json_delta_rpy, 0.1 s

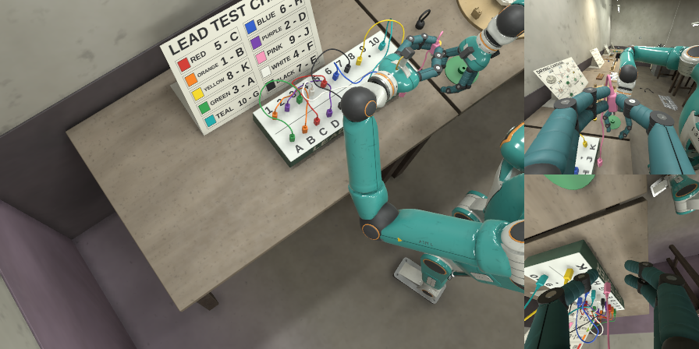R 391 -139 119, 22 38 -90, -86 51 0, 36, tips 0 -27 146, 12 26 147, -12 26 147. L 440 -17 372, -17 -98 -14, -99 17 0, 7, tips 0 14 145, 12 -10 146, -12 -11 147. Base. Camera 330 694 1351, 21 -24 -95, -77 -63 0

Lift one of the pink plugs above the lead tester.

{"left": {"grip": 0.00}}
